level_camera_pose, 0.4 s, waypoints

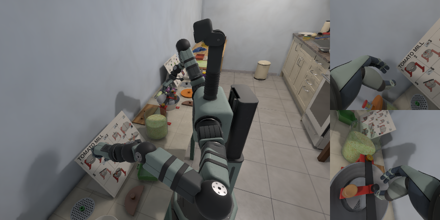R -14 643 1167, -1 100 0, -91 -1 -42, 30, tips 13 18 105, 20 61 106, 5 60 105, -9 34 55. L -293 527 440, -48 86 17, 81 51 -31, 30, tips 13 -18 105, 20 -61 105, 5 -61 105, -8 -34 55. Base. Camera 1629, -3 57 82, 100 5 0
R497661542499600500409499458030t500500500i500500500m500500500r500500500 L427632360452586517581551469030t500500500i500500500m500500500r500500500 B500500500

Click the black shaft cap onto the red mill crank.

R489645521489599495410488459031 L427632360453586517581551469031m499500500
